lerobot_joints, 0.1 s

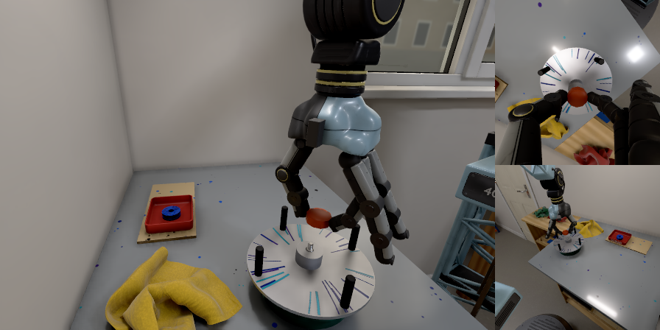R joints 54 22 45 121 -22 46 -108, 565 -149 147, -1 0 -100, -38 93 0, 32, tips 0 -29 175, 30 105 172, 0 26 177, -30 99 175. Torso joints 491. Camera 836 87 361, -47 -79 -38, -87 50 3
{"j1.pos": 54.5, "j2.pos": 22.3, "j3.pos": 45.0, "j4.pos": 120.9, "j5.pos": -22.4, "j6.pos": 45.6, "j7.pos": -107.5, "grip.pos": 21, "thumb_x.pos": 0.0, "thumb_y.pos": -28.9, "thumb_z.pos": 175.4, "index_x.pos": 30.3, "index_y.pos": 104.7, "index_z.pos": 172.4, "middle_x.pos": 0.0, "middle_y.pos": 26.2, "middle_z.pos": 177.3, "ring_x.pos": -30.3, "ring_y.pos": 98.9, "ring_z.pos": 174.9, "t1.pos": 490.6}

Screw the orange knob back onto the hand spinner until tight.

{"j1.pos": 52.7, "j2.pos": 24.6, "j3.pos": 43.9, "j4.pos": 120.6, "j5.pos": -24.6, "j6.pos": 43.6, "j7.pos": -106.8, "grip.pos": 11, "thumb_x.pos": 0.0, "thumb_y.pos": -18.4, "thumb_z.pos": 171.9, "index_x.pos": 30.3, "index_y.pos": 108.5, "index_z.pos": 169.7, "middle_x.pos": 0.0, "middle_y.pos": 9.2, "middle_z.pos": 171.8, "ring_x.pos": -30.3, "ring_y.pos": 96.8, "ring_z.pos": 175.9, "t1.pos": 490.7}
